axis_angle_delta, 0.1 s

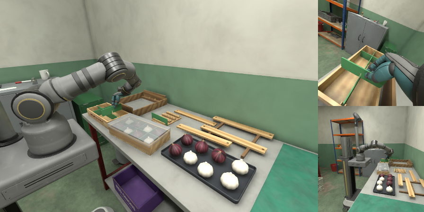R 417 235 854, -42 4 -91, -3 100 6, 0, tips 13 34 104, 17 45 105, 4 45 105. Base. Camera 43 -596 1204, 62 69 -38, 73 -68 -4

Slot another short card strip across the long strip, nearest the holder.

position: 0.0 0.0 -0.2; rotation: -0.78 0.49 -0.38 0.6; thumb: 0.2 1.2 -0.5; index: 0.0 -0.9 -0.4; middle: 0.0 -0.4 -0.2
